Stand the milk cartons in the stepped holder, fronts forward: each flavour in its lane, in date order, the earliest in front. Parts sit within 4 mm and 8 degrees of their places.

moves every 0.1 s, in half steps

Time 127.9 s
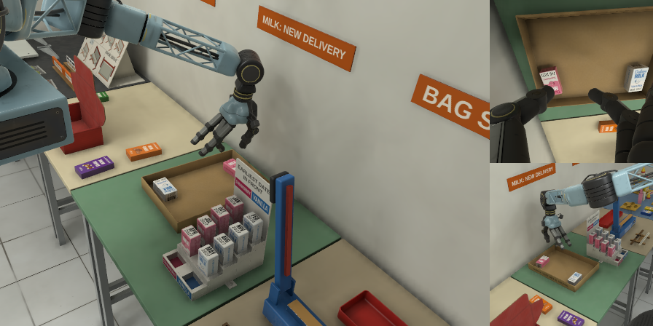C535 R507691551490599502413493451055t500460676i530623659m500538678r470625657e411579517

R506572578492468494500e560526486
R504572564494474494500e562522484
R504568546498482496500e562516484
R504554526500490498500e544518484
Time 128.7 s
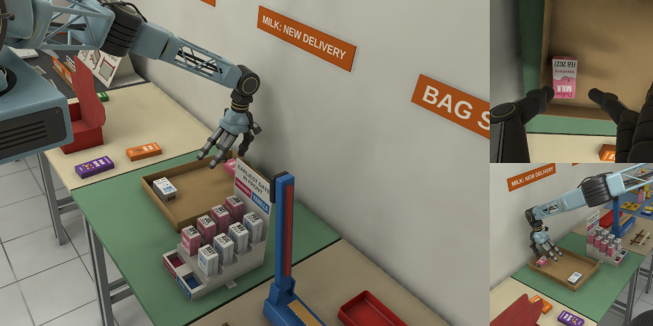C535 R508709566494600495426493433055t500460676i530622659m500538678r470625657e427586513

hold
hold
R502500498
hold
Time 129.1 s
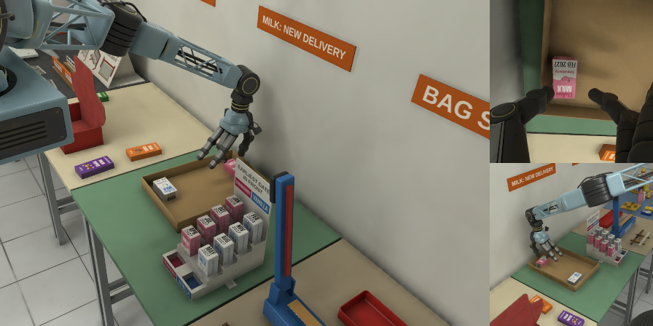C535 R508709566494600495426493433055t500460676i530622659m500538678r470625657e427586513

hold
hold
R502514500e514502496
R504528498e524502494
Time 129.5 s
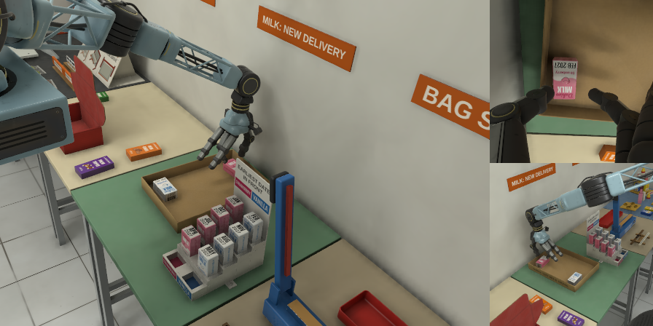C535 R508710566495600495426493433055t500460676i530622659m500538678r470625657e428586512

R504532498e524504492
R502524498e518504494
R498514500e512500496
R496508496e504494500
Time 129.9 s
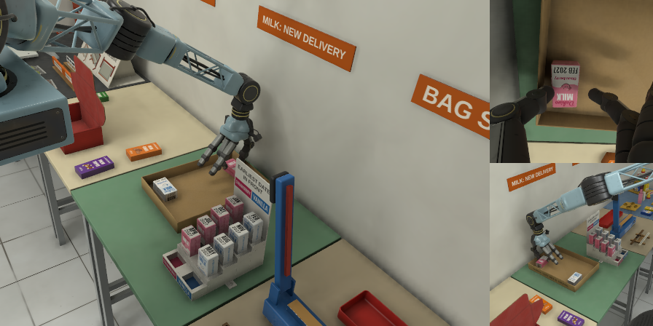C535 R509716566494600495426493433055t500460676i530622659m500538678r470625657e432587511

R490502490e488488508
R484500482
R478500480
R476500482
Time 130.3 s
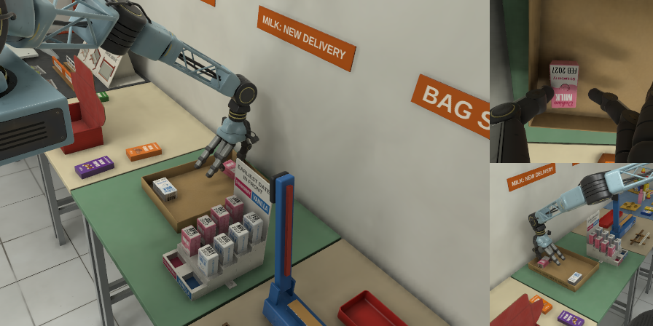C535 R506716563494600495426493433056t500460676i530622659m500538678r470625657e428584513

R484500486
R490498490
R496486494
R498472502
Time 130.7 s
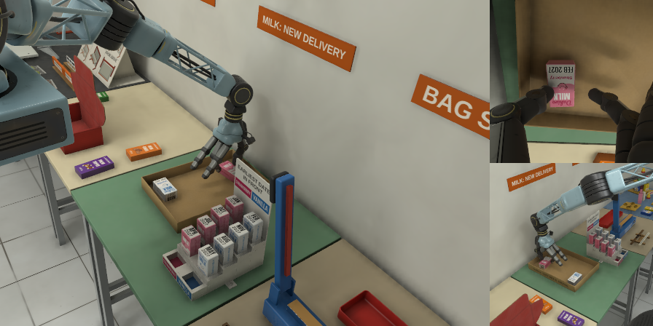C535 R503715561495600496426493433055t500460676i530622659m500538678r470625657e424582515

R494470526
R490480548
R494492540
hold
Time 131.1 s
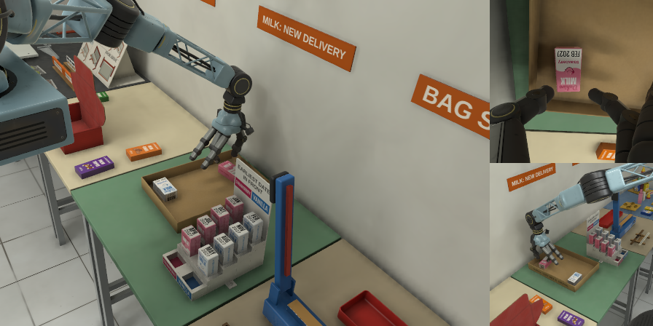C535 R502711568494600495426492433055t500460676i530622659m500538678r470625657e425581515

R502498500
R500498498
hold
hold
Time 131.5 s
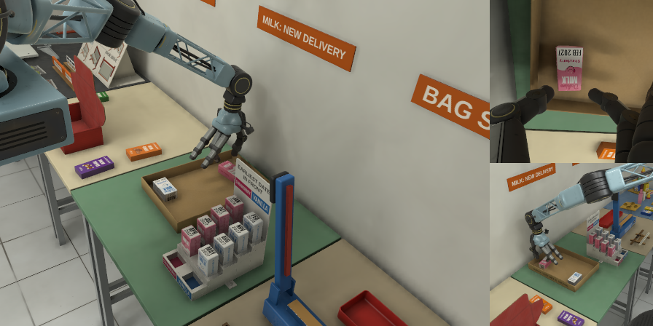C535 R502711568494600495426493433055t500460676i530622659m500538678r470625657e425581515

R502520498500496500500
R502540498502492498500
R502550498
R498540500500498500500e520524486
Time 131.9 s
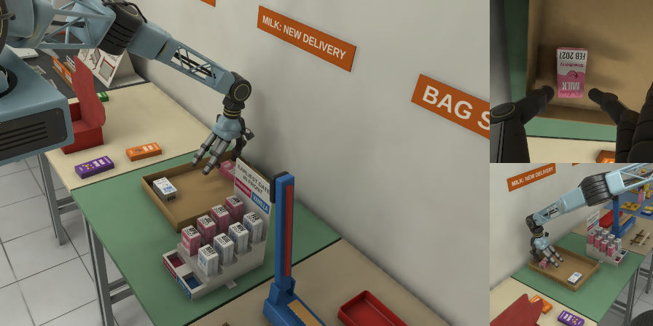C535 R502718568495600495428493431055t500460676i530622659m500538678r470625657e427586513

R498528500e522512490
R502518500e516502492
R500510500e506500496
hold
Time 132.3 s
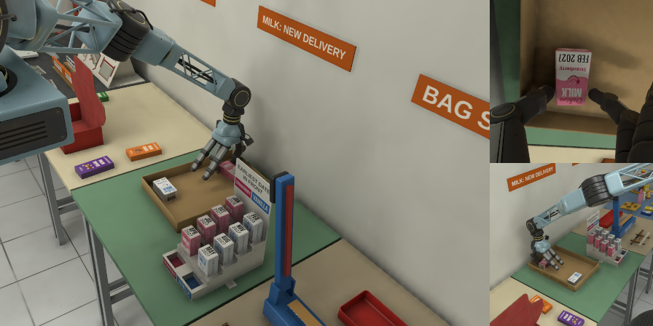C535 R502722568495600495428493431055t500460676i530622659m500538678r470625657e431588511

hold
hold
Rt500502500i500502498m500498500
Rt500505500m500494500
hold
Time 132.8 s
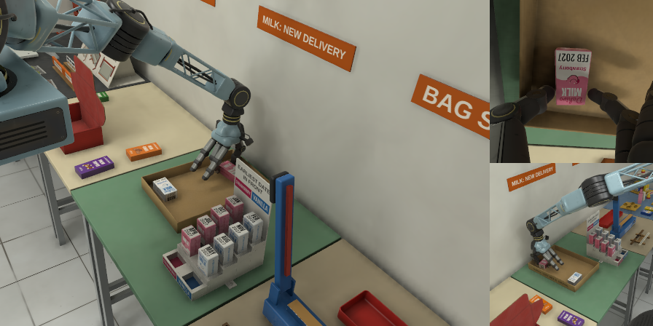C535 R502722568495600495428493431052t500461676i530622660m500536678r470625657e431588511

Rt500505500m500494500
Rt500505500m500495500
Rt500501500m500499500
Rt500503499i500502498m500495498r500498502
Rt500504499i500498502m500493498r500494505
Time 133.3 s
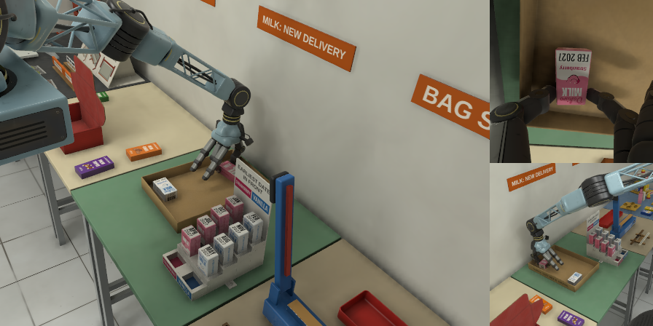C535 R502722568495600495428493431044t500465676i530621660m500532678r470624657e431588511

R500498500t500505499i500496504m500492498r500493506
R500488500i500495504r500492506
R500476500i500495504r500492506
R500456500i500497502r500492506
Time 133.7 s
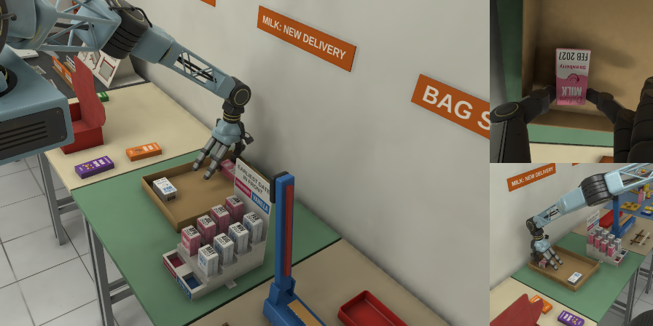C535 R502720568495600495428493431043t500465676i530615666m500531678r470615665e430586512

R500440498i500499501r500492505
R500424500
R500420498
R500422500i500501499r500496502
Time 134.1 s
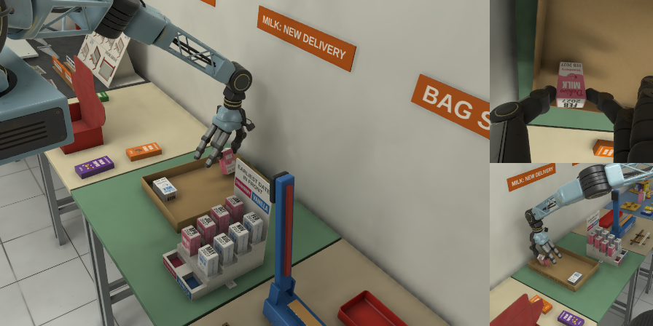C535 R502706568495600496428494431043t500465676i530612667m500531678r470607670e424574517

R500432498
R500458500
hold
R502500498
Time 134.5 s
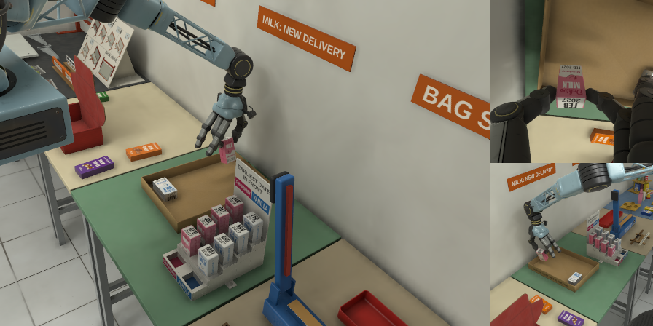C535 R502696568495600495428493431043t500465676i530609670m500531678r470604671e421567518

hold
R498498494t500506499m500492498
R488496472502510502500t500509498i500503498m500487497r500497502
R478494446506522504500i500501499r500494503
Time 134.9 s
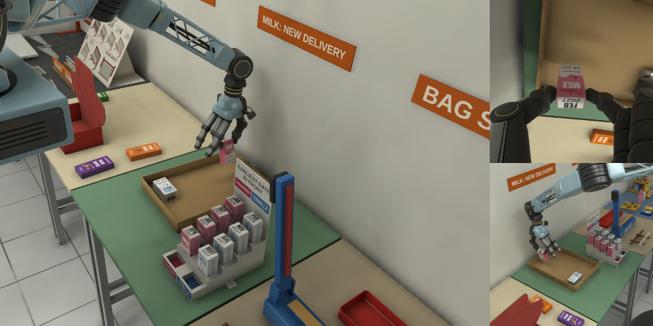C535 R501696565494600496426493433042t500466676i530609670m500531678r470604672e420566519

R468490424508530506500t500509498m500486497r500493503
R462490412508534506500i500499501r500494503
R460490408510536506500i500496502
R458492408510536508500
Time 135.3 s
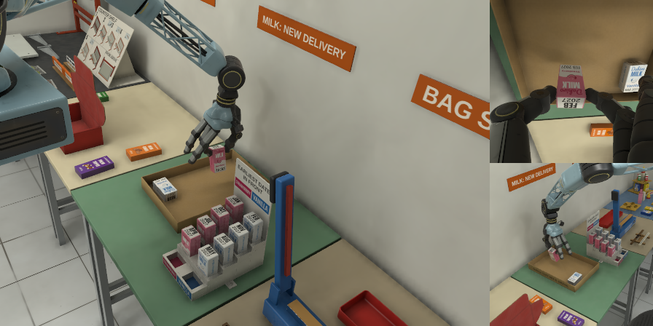C535 R493695548491599505413495452041t500466676i530608670m500530678r470597675e413553521

R460490406510536508500
R462490406508536506500i500495503m500487496r500499501e492450500
R462490408510536504500i500494503e488460500
R458492408510536504500
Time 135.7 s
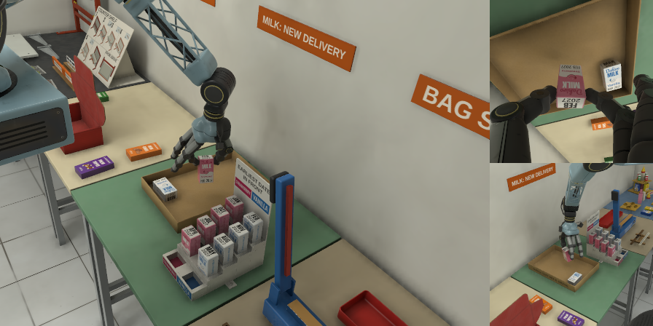C535 R486693531490598515404494473041t500466676i530603673m500530678r470596676e411541521

R458494406510536504500
R460494406510536502500i500497501r500499500
R460492406510536502500i500496501e498490498
R460492406512534500500
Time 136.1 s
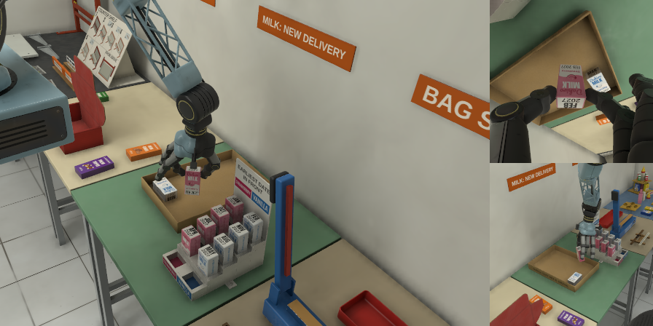C535 R476691510495596527400494503041t500466676i530597675m500530678r470594677e410536521

R460492408512534500500
R462494408512536498500
R464496406510536498500e498524502
R464496406510536498500e498536502
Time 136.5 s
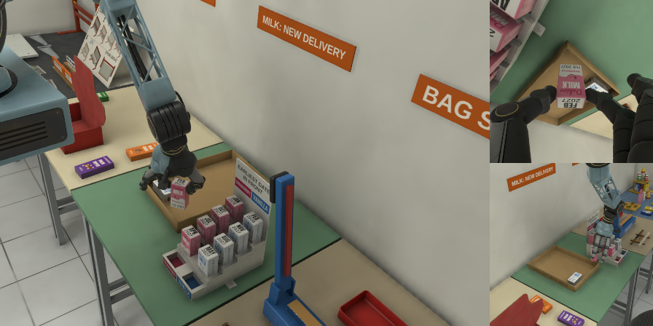C535 R469690493503594534403494525041t500466676i530595676m500530678r470594676e410539521

R466496408512536496500e506542502
R468498406512536494500e514552500
R474500406510534494500
R478504408510534494500
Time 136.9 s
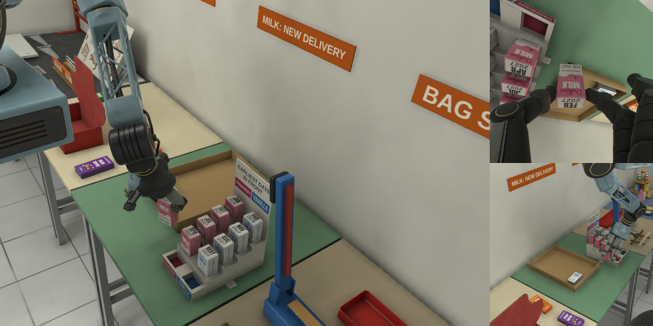C535 R462689473517590539413494550041t500466676i530595676m500530678r470594676e412549521

R490506412510534492500
R502512416510534490500
R518518430510532488500
R528526442508528490500
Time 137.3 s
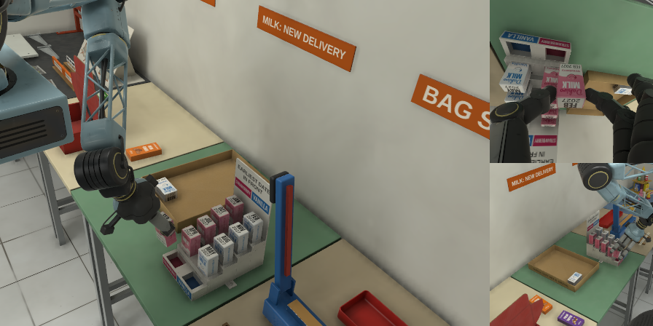C535 R461691455533586539428495569041t500466676i530595676m500530678r470594676e421564519

R526536462504520492500
R516540480502512494500
R508526494
R502510498
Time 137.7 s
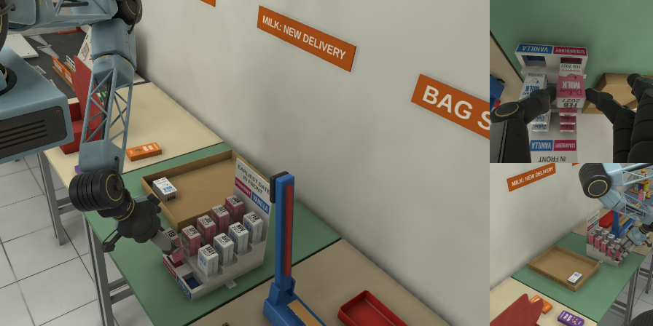C535 R466698448542582537438497578041t500466676i530595676m500530678r470594676e427574516

hold
hold
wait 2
R498498500
hold
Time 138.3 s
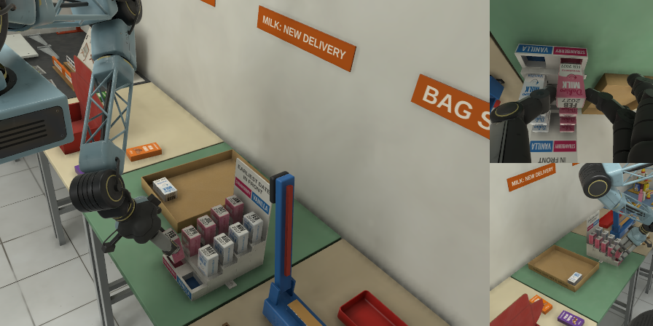C535 R466698448542583537437497578041t500466676i530595676m500530678r470594676e427574516

hold
hold
R500504504504500496500
R502506506508500492500
R502510502
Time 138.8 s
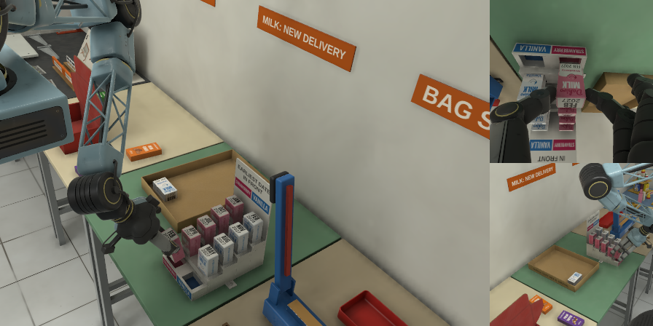C535 R466699449544581539437496578041t500466676i530595676m500530678r470594676e426576516

R500512500504500498500
R500520500
R498522498
R494516496
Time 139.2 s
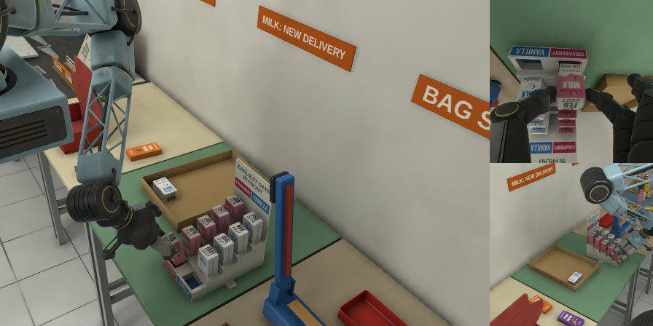C535 R466703449545579541437496578041t500466676i530595676m500530678r470594676e426580514

R494508496498500502500
R504506504492500510500
R516510512484500520500
R522514518480500526500
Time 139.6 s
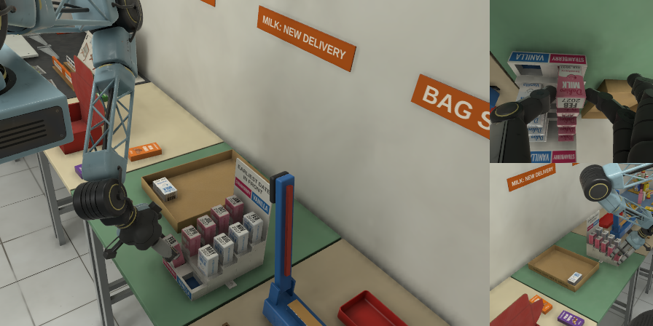C535 R466705450539585536438496578041t500466676i530595676m500530678r470594676e428576515

R524514516480500526500e532430506
R516506510488500518500
hold
R500500500498500502500
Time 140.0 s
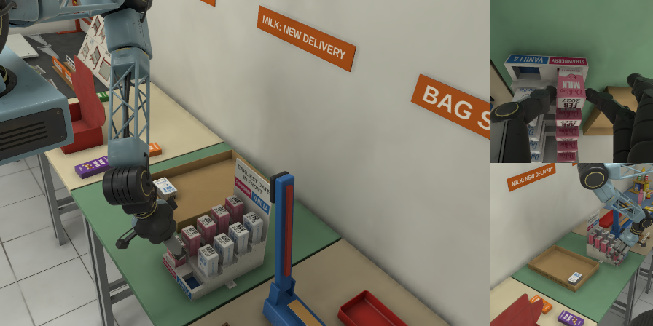C535 R469707452528592529438495578041t500466676i530595676m500530678r470594676e433566516

hold
R500500500
Rt500507498m500490497
Rt500502499m500497499
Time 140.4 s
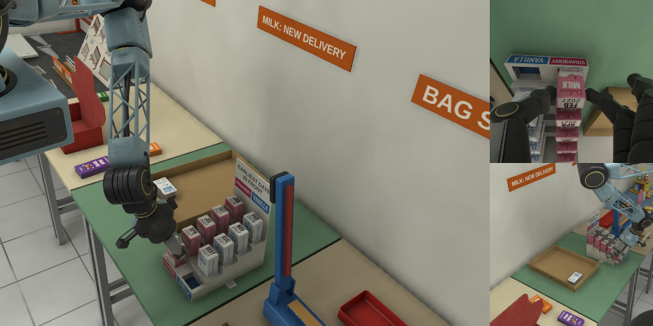C535 R469707452528592528438495578041t500466676i530595676m500530678r470594676e433566516

R500498500t500499500m500501500
R502498498
R502496496t500499500
R502488496t500499500m500500499
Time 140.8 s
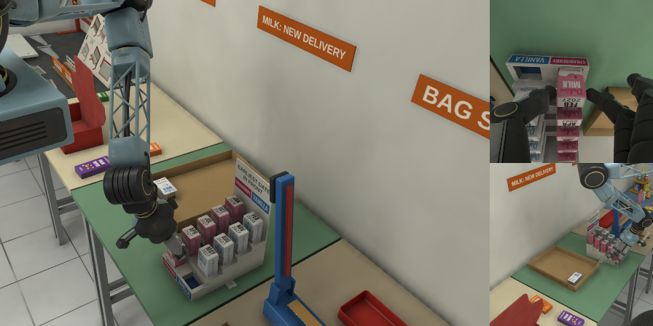C535 R469707451528592528438495578045t500464676i530595676m500532678r470594676e433566516

R502476498t500497500i500502499m500503500r500502499
R502460504500504500500t500494500i500511495m500507500r500511494
R500448510498508502500i500516491r500519489
R496450526498518504500t500497500i500521488m500503500r500520488
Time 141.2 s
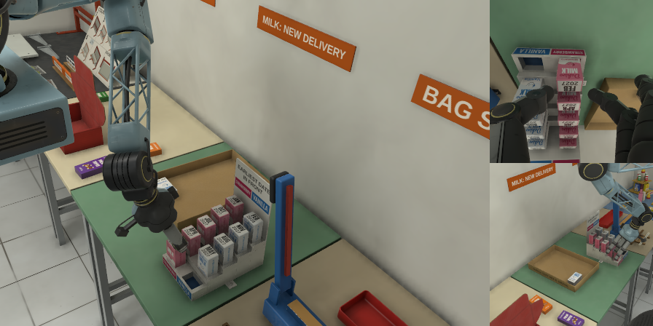C535 R470698453528592526442495581056t500460676i530607670m500538678r470608669e433557517

R492460542496528506500i500518488r500518488
R490472554496534508500i500513491r500511492
R490480560496536510500i500506495r500508494
R490486564496538510500
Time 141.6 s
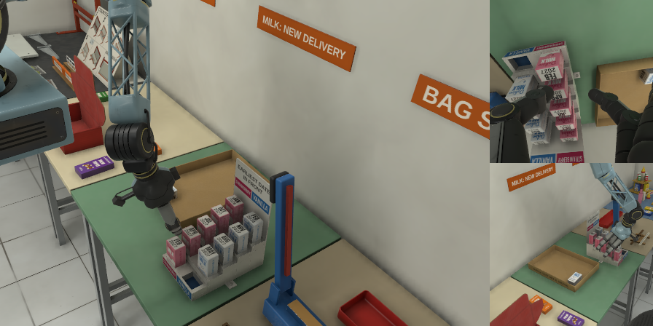C535 R468693464528594517464494593056t500459676i530623659m500538678r470623659e433535517

R490490566496538510500i500502498r500503498
R488494566498538510500i500501499
R488498566498536510500
R488502566500536512500r500501498
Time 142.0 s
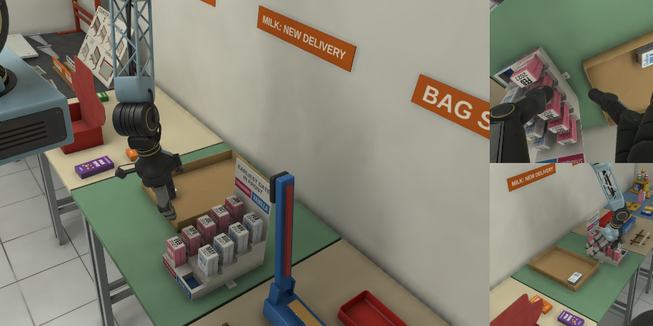C535 R465692478525596508491494599056t500459676i530624657m500538678r470623659e433519514

R488502566500538512500
R490504566500538510500r500503497
R490506566502536510500r500503497
R488508566504536510500r500503497
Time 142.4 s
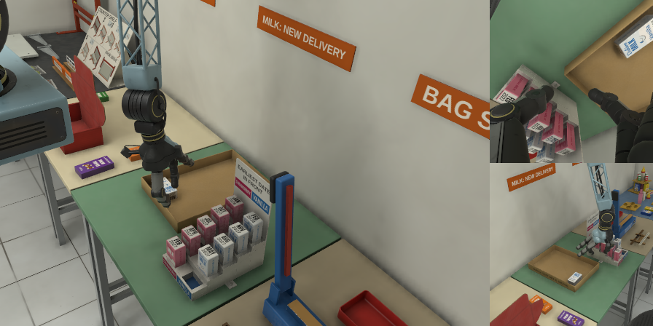C535 R463693491520598502519494598056t500459676i530624657m500538678r470620661e437512511

R490508566504536510500r500503497
R490508566504536510500r500503497
R488510564504536510500r500503497
R490514564506538510500
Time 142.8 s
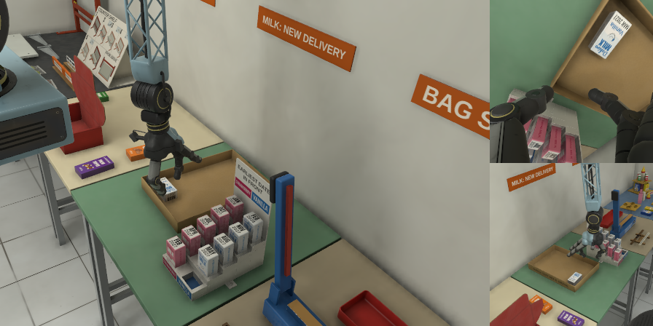C535 R460695505513599500546494589056t500459676i530624657m500538678r470618663e440511509

R490518562506538510500r500506494
R490520562506536508500r500507494
R488522560508536508500
R490530558508536508500r500504497
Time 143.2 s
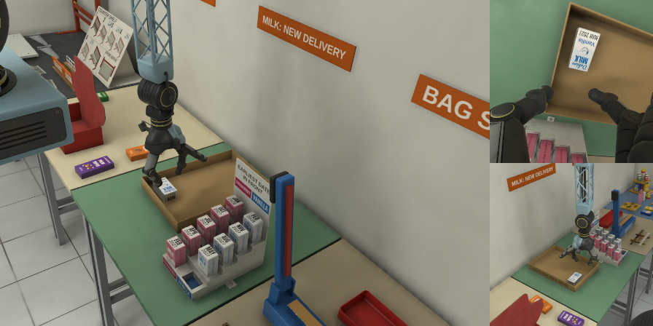C535 R458699517508600501566494575056t500459676i530624657m500538678r470622659e443515510

R494536552508534506500r500503497
R494544538506526504500r500501499
R494546522506516502500
R498530510
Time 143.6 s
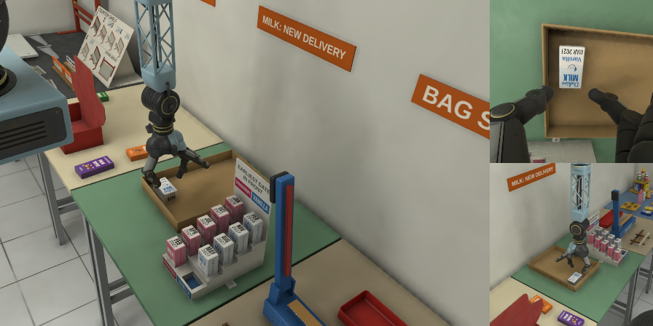C535 R457709526506600504580493559056t500459676i530624657m500538678r470625657e445524511

R502510502502502500500
R500500500
hold
hold
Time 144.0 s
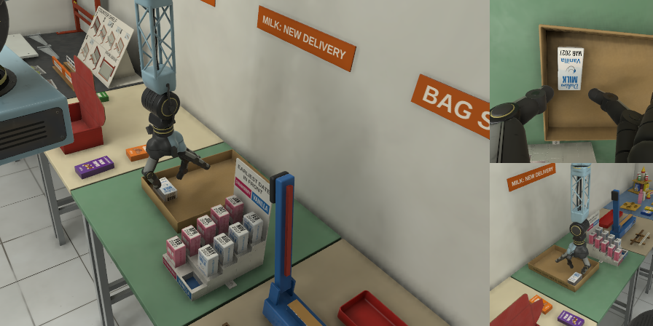C535 R457710526506600504580493559056t500459676i530624657m500538678r470625657e445525511

hold
R502516500
R502534500500498500500
R500538500
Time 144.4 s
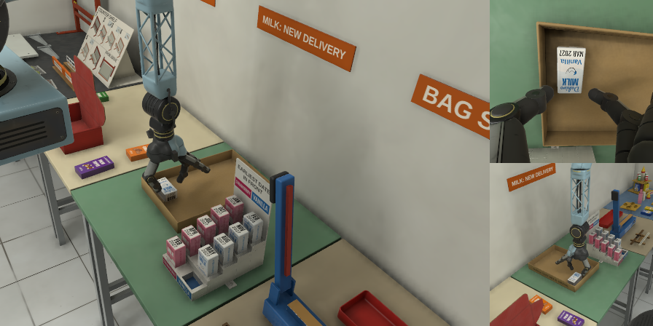C535 R457714526506600504580493560056t500459676i530624657m500538678r470625657e446529512

R502530502
R504522504
R510518508500502500500
R514518512
